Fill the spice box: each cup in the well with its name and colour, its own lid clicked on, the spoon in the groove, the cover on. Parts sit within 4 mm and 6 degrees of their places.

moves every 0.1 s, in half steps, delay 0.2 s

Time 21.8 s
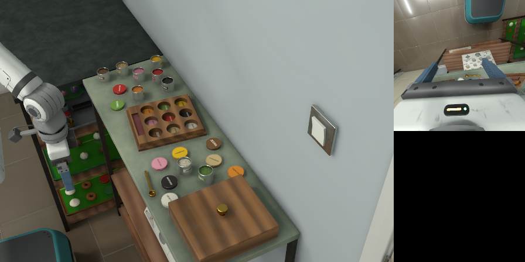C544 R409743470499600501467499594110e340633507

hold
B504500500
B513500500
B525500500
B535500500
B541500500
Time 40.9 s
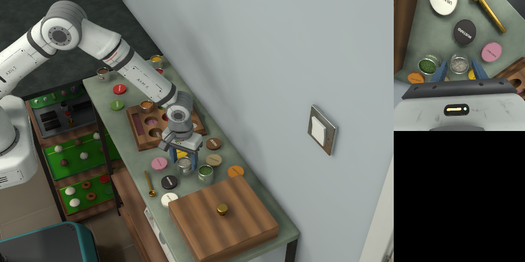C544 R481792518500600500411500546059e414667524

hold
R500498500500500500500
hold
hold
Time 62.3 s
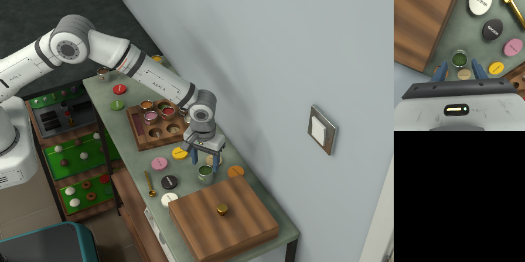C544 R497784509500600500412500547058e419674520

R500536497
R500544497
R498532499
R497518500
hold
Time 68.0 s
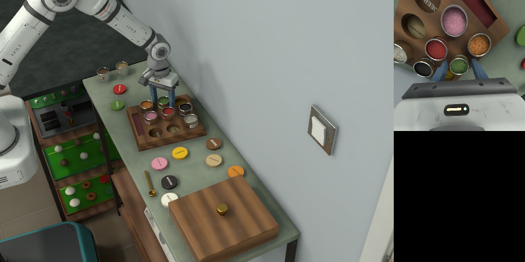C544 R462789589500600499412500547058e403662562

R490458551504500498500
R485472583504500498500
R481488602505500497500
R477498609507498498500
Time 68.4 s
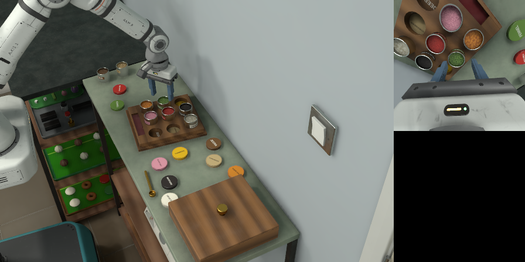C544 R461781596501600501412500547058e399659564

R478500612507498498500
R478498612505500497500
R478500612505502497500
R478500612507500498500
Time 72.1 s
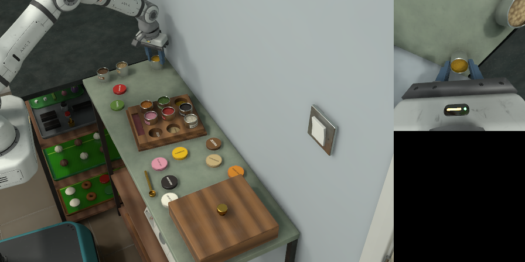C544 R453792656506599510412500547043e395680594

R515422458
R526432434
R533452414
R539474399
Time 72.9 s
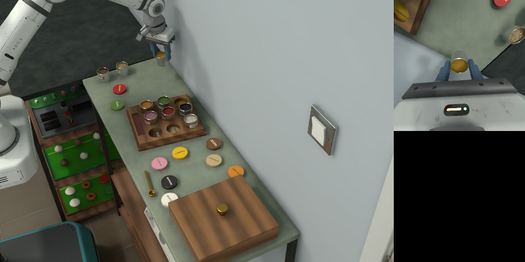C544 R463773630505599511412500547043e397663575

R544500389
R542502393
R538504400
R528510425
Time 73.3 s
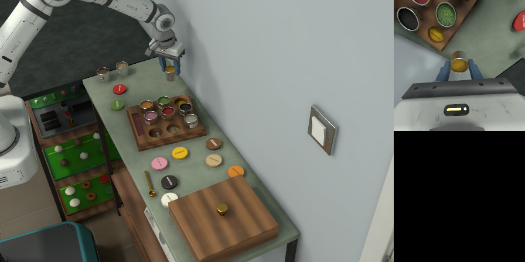C544 R472773608505599511412500547043e401661564

R519512454
R509512479
R503510492
hold
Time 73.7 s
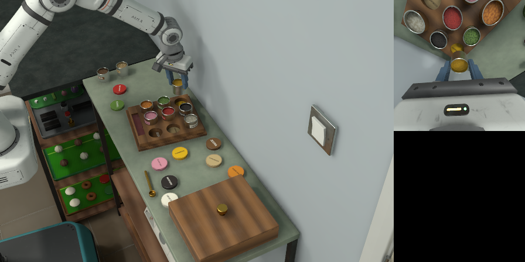C544 R477775594505599511412500547043e404661559

hold
hold
hold
R500518500
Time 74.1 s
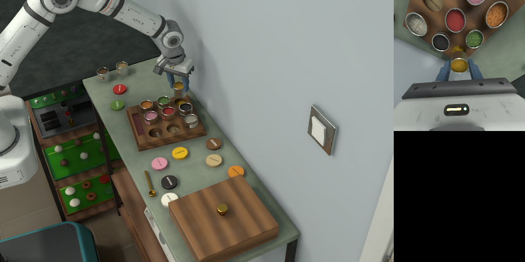C544 R477776594505599511412500547043e404662559

R500536500
R500550500
R500548500
R500542500
R500532500
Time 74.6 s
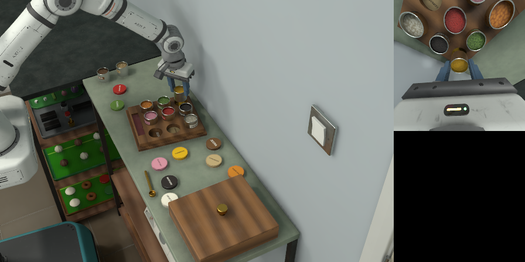C544 R477784594505599510412500547043e407666560

R500516500
hold
hold
R498502499500500500515
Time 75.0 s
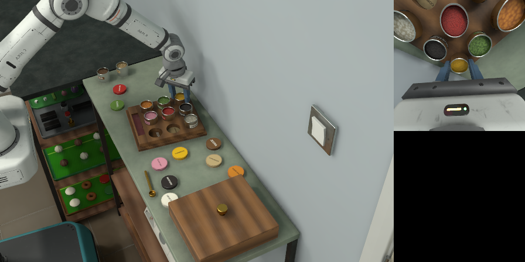C544 R477789594506599511412500547043e409668561

hold
hold
hold
R500496500
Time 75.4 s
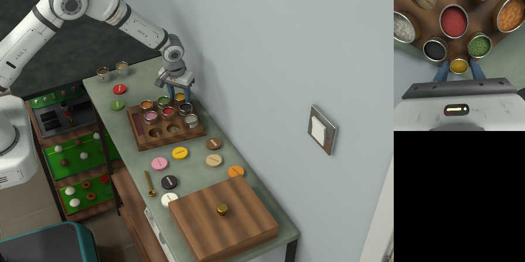C544 R477789594506599511412500547058e409668561

R499478502
R495458506
R473454525499500502500
R448464546496500502500
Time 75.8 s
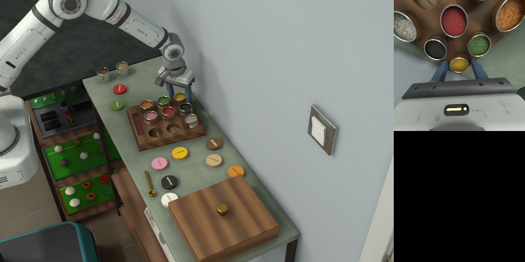C544 R477785594506599511412500547058e407666561

R428480565
R419492574496500502500
R415498575496500502500
R415500578495500503500
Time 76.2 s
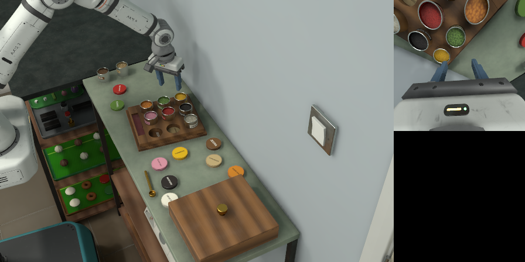C544 R464780606505600508412500547058e399660566

R414500580
R415500578498500503500
R415500578496500505500
R415500578495500503500
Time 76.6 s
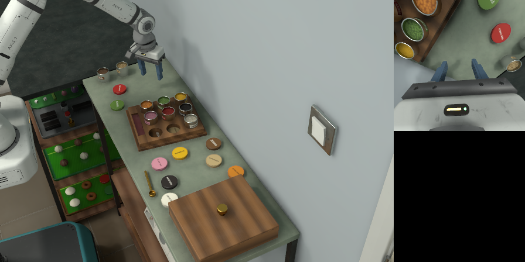C544 R447781621503600505412500547058e391658575

R414500577495498503500
R415500575
R421500570498500503500
R432502563498500503500
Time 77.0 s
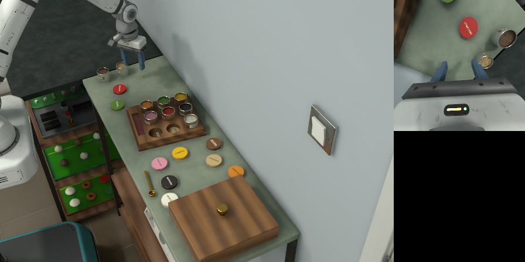C544 R430781637501600502411500546058e383659584

R454508542498500503500
R474516523
R492516507
R499512502
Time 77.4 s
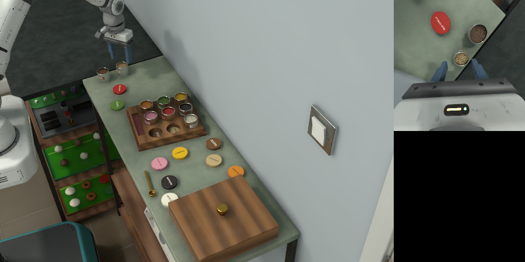C544 R420782646500600500411500546058e379661590

hold
hold
hold
hold
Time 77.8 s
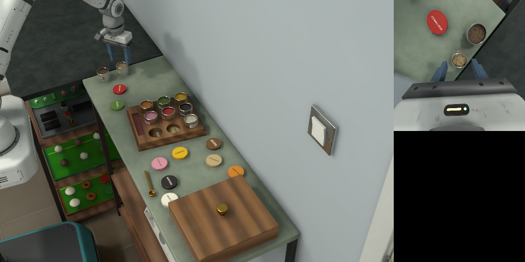C544 R420784647500600500411500546058e379662591

R502520501
R500538503
R500544503
R500532500
R500516500
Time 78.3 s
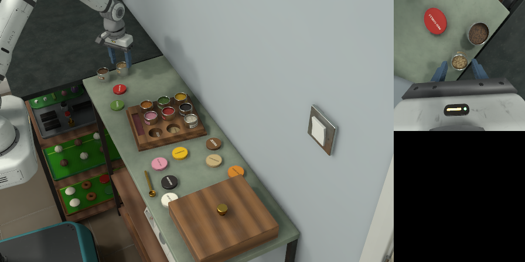C544 R420790647499600500411500546058e381665593

hold
hold
R500500500500500500474
hold
hold
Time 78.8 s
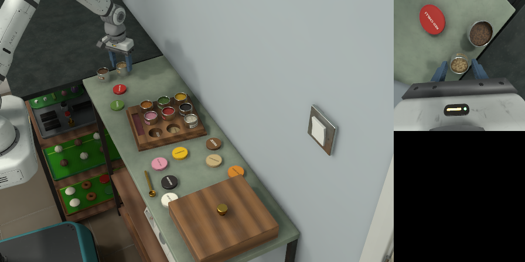C544 R420792647500600500411500546058e381666594

hold
hold
hold
hold
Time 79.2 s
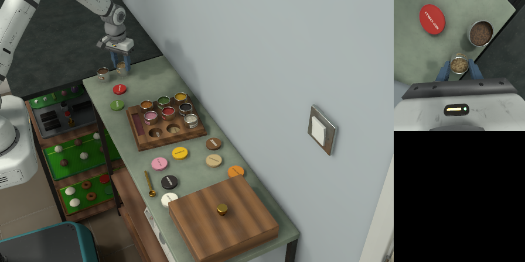C544 R420792647500600500411500546043e381666594

hold
R501478496
R503454492
R513430477
R523422462
R536432439
R544450422
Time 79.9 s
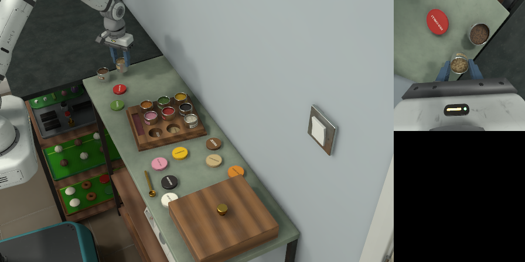C544 R422782644500600500411500546043e379659587

R555474408
R560488402498500499500
R559496399
R559498399
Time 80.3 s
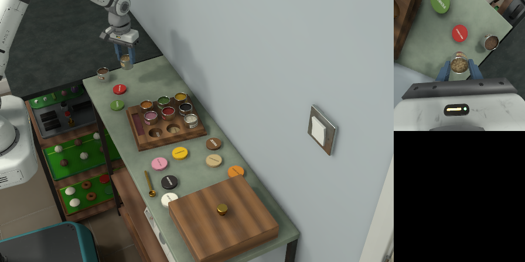C544 R431774628499600500411499546043e382653576

R559500399
R562500399
R562498399
R561498398
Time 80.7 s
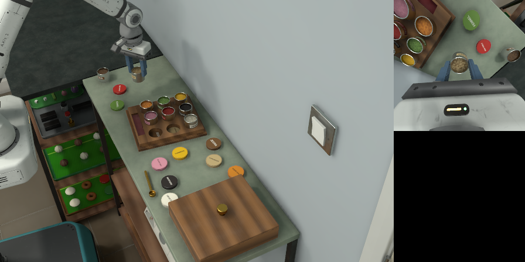C544 R443773608500600500411500546043e388651566

R559500399
R559500399
R561498400
R561498400
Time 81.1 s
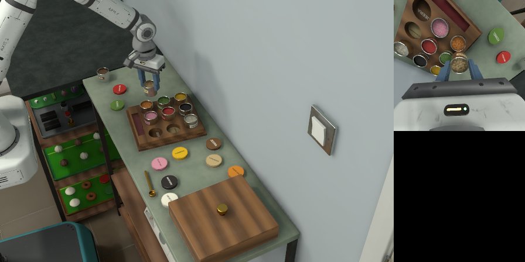C544 R455773588500600500411500546043e393651557

R558502403
R552506411
R539510431
R526512457
